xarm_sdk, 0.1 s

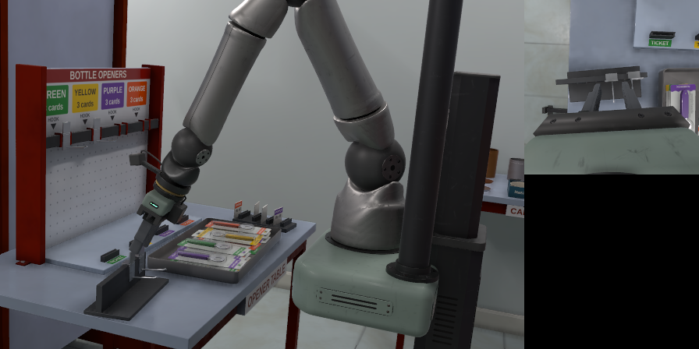R 454 166 885, 42 6 -91, 14 -99 0, 38. Base. Camera -153 1233 1279, 32 -93 -19, -94 -34 7
arm.set_servo_cartesian([454.4, 166.3, 885.1, 179.8, -25.1, 8.2])
arm.set_gripper_position(293)
base.move(0.0, 0.0, 0.0)

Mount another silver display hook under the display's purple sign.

arm.set_servo_cartesian([463.2, 167.0, 867.4, 179.8, -25.2, 8.2])
base.move(0.0, 0.1, 0.0)
